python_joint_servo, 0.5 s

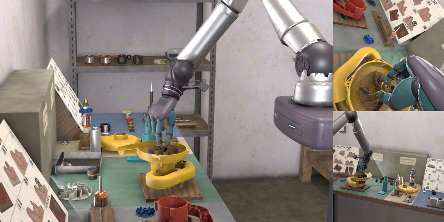R joints 68 51 28 103 28 35 -117, 435 -225 132, 1 -1 -100, 72 69 0, 10, tips 20 28 124, 18 61 126, 7 45 62, -10 43 56, -22 42 51. Torso joints 833. Base. Camera 684 1329 604, -16 -96 -23, -99 16 1
arm.servo_j([1.185, 0.882, 0.491, 1.793, 0.496, 0.608, -2.042])
arm.gripper.move(0.010)
arm.move_thumb(0.020, 0.028, 0.124)
arm.move_index(0.018, 0.061, 0.126)
arm.move_middle(0.007, 0.045, 0.062)
arm.move_ring(-0.010, 0.043, 0.056)
arm.move_little(-0.022, 0.042, 0.051)
torso.move(0.833)
base.move(0.000, 0.000, 0.000)

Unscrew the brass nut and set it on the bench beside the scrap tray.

arm.servo_j([0.932, 1.056, 0.481, 1.365, -0.086, 1.343, -2.524])
arm.gripper.move(0.000)
arm.move_thumb(0.019, 0.051, 0.116)
arm.move_index(0.020, 0.037, 0.115)
arm.move_ring(-0.010, 0.043, 0.055)
